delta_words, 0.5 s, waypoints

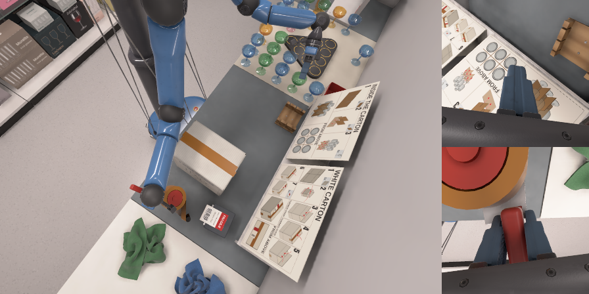R -220 944 87, -21 97 8, -38 0 -93, 26. L 443 789 625, -13 67 -73, 40 71 58, 0. Base. Camera 1105, 7 94 32, 100 -7 0

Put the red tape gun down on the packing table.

R left 2 near 2 tipright 1 close 26 L left 2 up 1 near 2 tipaway 0 B509507500
